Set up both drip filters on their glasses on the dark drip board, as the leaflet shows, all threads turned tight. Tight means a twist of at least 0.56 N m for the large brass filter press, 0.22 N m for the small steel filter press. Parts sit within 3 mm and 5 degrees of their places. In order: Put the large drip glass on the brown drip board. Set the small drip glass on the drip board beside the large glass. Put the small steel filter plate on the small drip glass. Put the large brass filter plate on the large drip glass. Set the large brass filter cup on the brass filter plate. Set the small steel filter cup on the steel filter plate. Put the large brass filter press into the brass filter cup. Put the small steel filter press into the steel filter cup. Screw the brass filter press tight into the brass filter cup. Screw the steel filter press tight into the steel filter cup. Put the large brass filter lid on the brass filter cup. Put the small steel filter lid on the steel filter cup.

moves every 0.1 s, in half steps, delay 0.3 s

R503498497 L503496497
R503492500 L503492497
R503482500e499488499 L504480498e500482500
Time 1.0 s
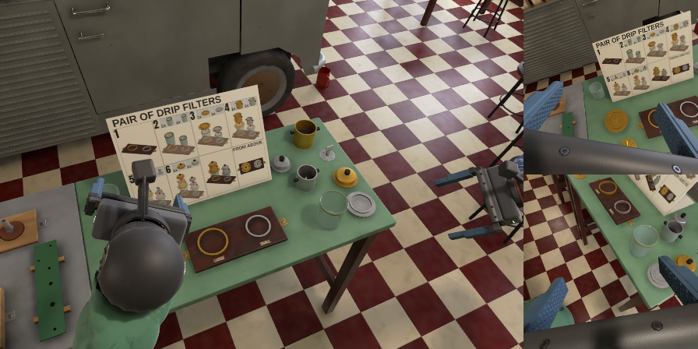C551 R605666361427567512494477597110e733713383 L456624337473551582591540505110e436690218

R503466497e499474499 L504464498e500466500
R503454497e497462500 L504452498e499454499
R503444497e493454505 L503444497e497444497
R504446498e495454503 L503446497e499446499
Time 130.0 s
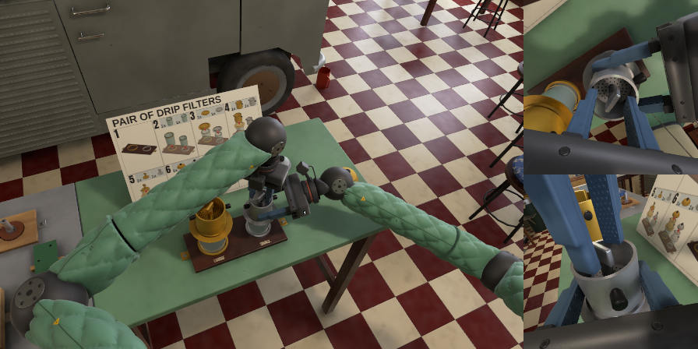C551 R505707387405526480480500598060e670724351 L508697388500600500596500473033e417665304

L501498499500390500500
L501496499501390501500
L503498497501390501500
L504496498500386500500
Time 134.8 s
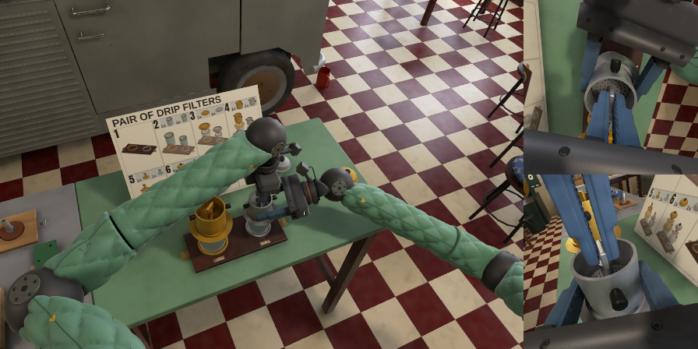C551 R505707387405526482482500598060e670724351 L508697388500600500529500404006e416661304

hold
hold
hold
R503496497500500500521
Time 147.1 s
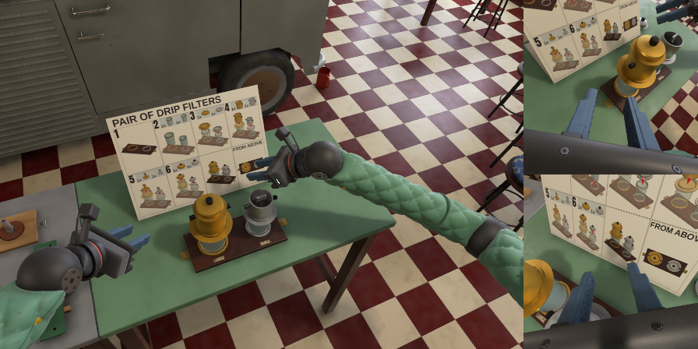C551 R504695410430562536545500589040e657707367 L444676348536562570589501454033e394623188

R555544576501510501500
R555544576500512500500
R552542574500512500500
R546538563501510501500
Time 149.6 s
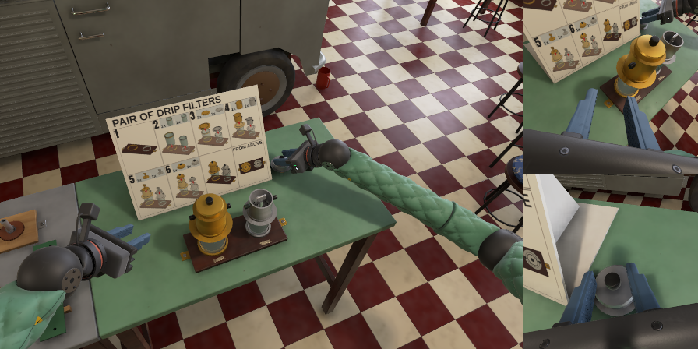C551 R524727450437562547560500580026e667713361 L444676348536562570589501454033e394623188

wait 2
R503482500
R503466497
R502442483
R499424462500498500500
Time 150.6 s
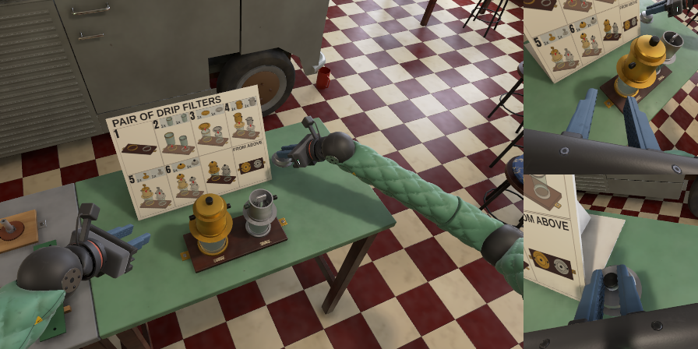C551 R524715445437562547560500580016e668710363 L444676348536562570589500454033e394623188

R495440410499492499500
R494440411497492497500
R485438409498492496500
R477444409498492496500
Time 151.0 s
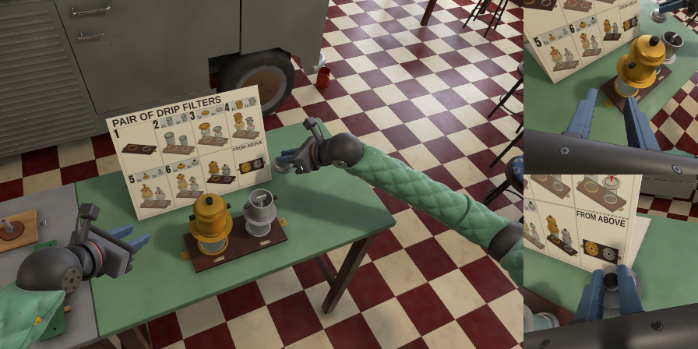C551 R522701426436564543555500583016e671707364 L444676348536562570589500454033e394623188

R464450409497492497500
R454456413497492497500
R449464419497492497500
R452476428497492497500
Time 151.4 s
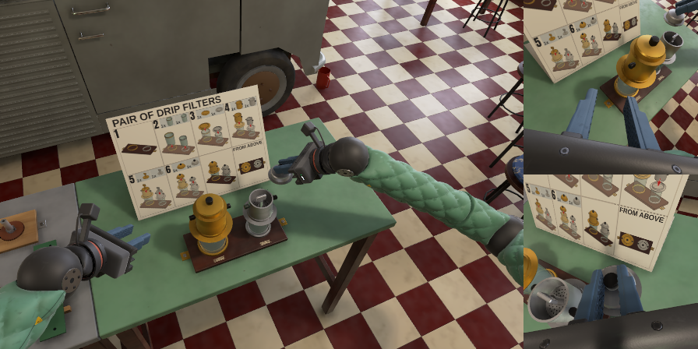C551 R518689407435566538551500586016e669704367 L444676348536562570589501454033e394623188

R469498451
R489514477
R500514492500498500500
R503502497
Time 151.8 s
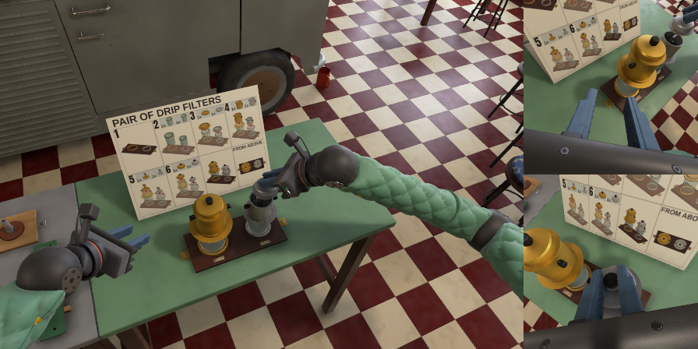C551 R507684391435568533546500589016e657703370 L443676348536562570589500454033e394623188

hold
hold
R500504497
R499510499500502497500
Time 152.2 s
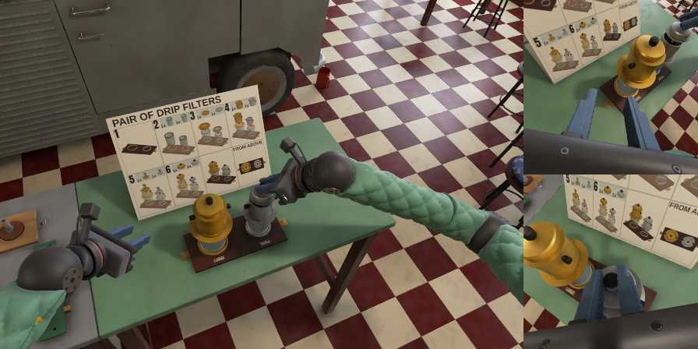C551 R507686389435568533545500589016e655704369 L444676349536562570589501454033e394623188

R499510499
R500504500
R500502500
R499500501501500501500
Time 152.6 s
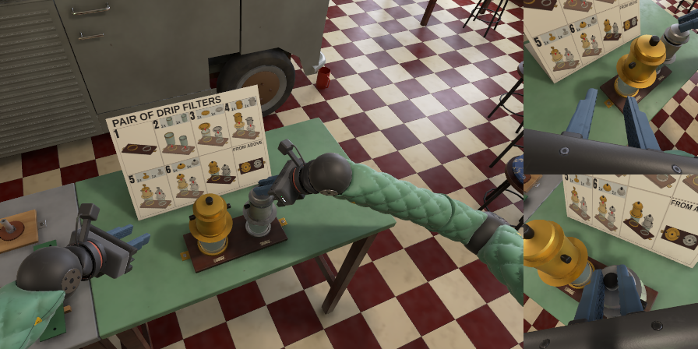C551 R506688389436569533546500589016e655705369 L444676348536562570589501455033e394623188

R500500500503500505500
R503502497503500508500
R505504497505500510500
R505504497506500511524
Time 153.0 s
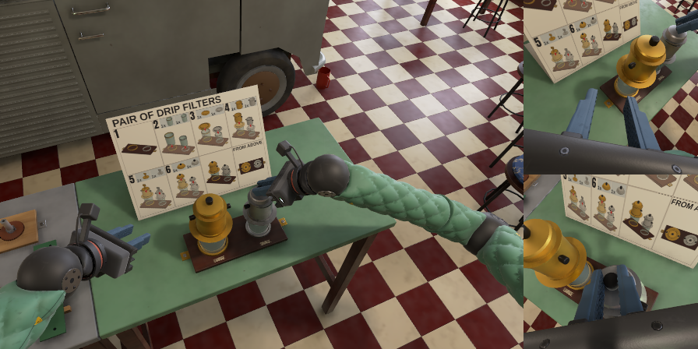C551 R505689390435568534546499589016e654705369 L444676348536562570589501454033e394623188

hold
hold
hold
hold
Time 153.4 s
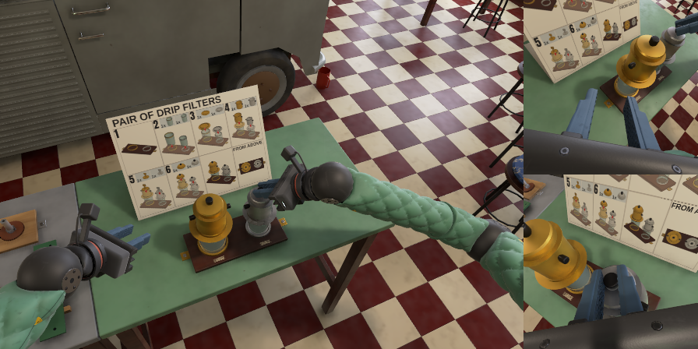C551 R506690389431563536546500589024e657709366 L444676348536562570589501454033e394623188

hold
R510484495
R518470492
R536450490500498500500
R556438491500496500500
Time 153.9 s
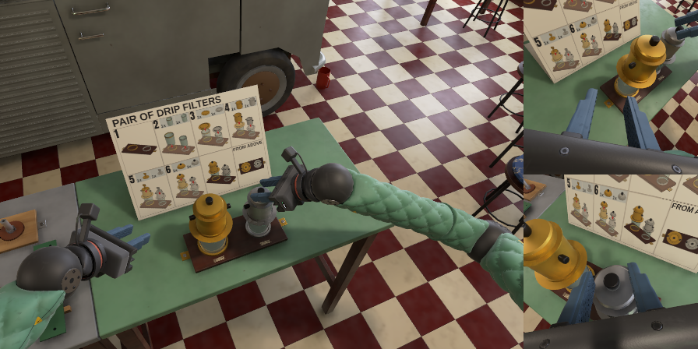C551 R506690389431563536546500589040e658709366 L444676348536562570589500454033e394623188

R582450501501492501500
R600474511501488501500
R609486519499486501500
R606488520499486501500
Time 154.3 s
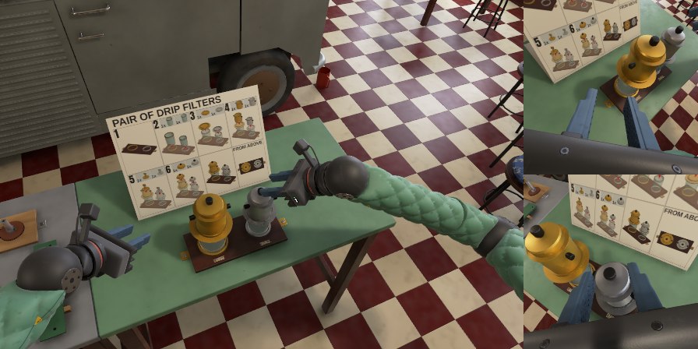C551 R513681388430563535545500589040e663705368 L444676348536562570589500454033e394623188

R600490517500486500500e606472474
R591490515500488500500
R572490513500490500500
R543494506499494501500
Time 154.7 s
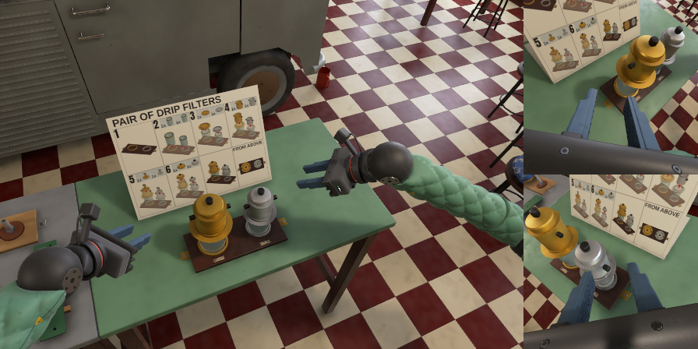C551 R535677391427562529536500593040e686701363 L444676348536562570589501454033e394623188

R521496503
R507498501500498500500
hold
hold
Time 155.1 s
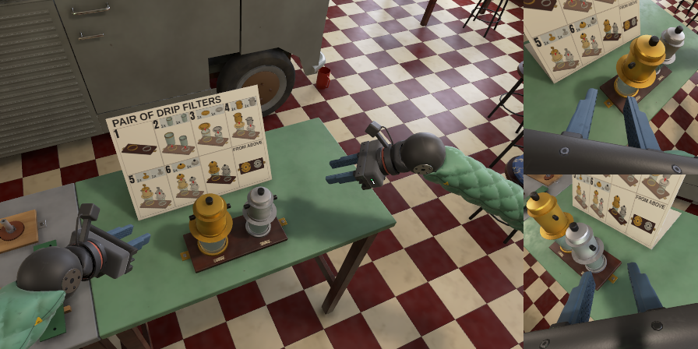C551 R549676394425561523529500596040e702696358 L444676348536562570589501455033e394623188

hold
hold
hold
hold
